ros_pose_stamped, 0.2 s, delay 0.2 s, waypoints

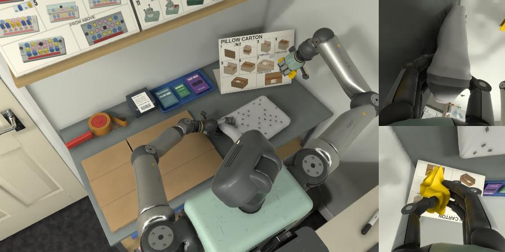R 551 -622 264, 42 -16 -90, 4 99 -16, 11, tips 0 -12 143, 23 9 145, 0 16 146, -23 10 145. L 505 -302 57, -25 -91 -33, -9 -32 94, 23, tips 0 30 144, 23 -12 147, 0 -10 147, -23 -9 147. Camera -99 259 1258, 49 -27 -83, -48 -88 1
right_pose: {position: {x: 0.5508, y: -0.6219, z: 0.2643}, orientation: {x: 0.003, y: 0.973, z: -0.082, w: 0.214}}
right_gripper: {position: 0.0106}
right_thumb: {thumb_x: 0.0000, thumb_y: -0.0123, thumb_z: 0.1429}
right_index: {index_x: 0.0230, index_y: 0.0087, index_z: 0.1448}
right_middle: {middle_x: 0.0000, middle_y: 0.0160, middle_z: 0.1464}
right_ring: {ring_x: -0.0230, ring_y: 0.0096, ring_z: 0.1451}
left_pose: {position: {x: 0.5053, y: -0.3017, z: 0.0565}, orientation: {x: 0.809, y: -0.111, z: -0.078, w: 0.572}}
left_gripper: {position: 0.0227}
left_thumb: {thumb_x: 0.0000, thumb_y: 0.0302, thumb_z: 0.1441}
left_index: {index_x: 0.0230, index_y: -0.0123, index_z: 0.1468}
left_middle: {middle_x: 0.0000, middle_y: -0.0102, middle_z: 0.1472}
left_ring: {ring_x: -0.0230, ring_y: -0.0086, ring_z: 0.1468}

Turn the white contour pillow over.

right_pose: {position: {x: 0.5505, y: -0.6223, z: 0.2645}, orientation: {x: -0.002, y: 0.974, z: -0.082, w: 0.210}}
right_gripper: {position: 0.0002}
right_thumb: {thumb_x: 0.0000, thumb_y: 0.0071, thumb_z: 0.1331}
right_index: {index_x: 0.0230, index_y: 0.0006, index_z: 0.1414}
right_middle: {middle_x: 0.0000, middle_y: 0.0029, middle_z: 0.1417}
right_ring: {ring_x: -0.0230, ring_y: 0.0006, ring_z: 0.1412}
left_pose: {position: {x: 0.5052, y: -0.3013, z: 0.0505}, orientation: {x: 0.810, y: -0.111, z: -0.077, w: 0.571}}
left_gripper: {position: 0.0082}
left_thumb: {thumb_x: 0.0000, thumb_y: 0.0069, thumb_z: 0.1366}
left_index: {index_x: 0.0230, index_y: 0.0013, index_z: 0.1410}
left_middle: {middle_x: 0.0000, middle_y: 0.0045, middle_z: 0.1408}
left_ring: {ring_x: -0.0230, ring_y: 0.0066, ring_z: 0.1401}
